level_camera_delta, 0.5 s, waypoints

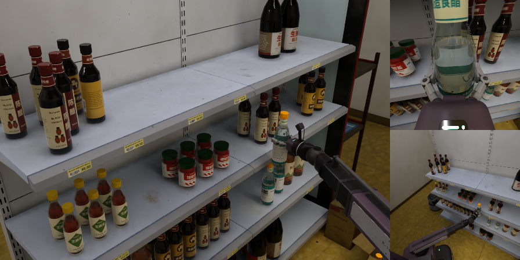R 348 764 1438, -59 -1 81, 81 -1 59, 60. Camera 1247, -1 45 89, 100 1 0

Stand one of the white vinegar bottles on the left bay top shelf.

R500368500500500500490
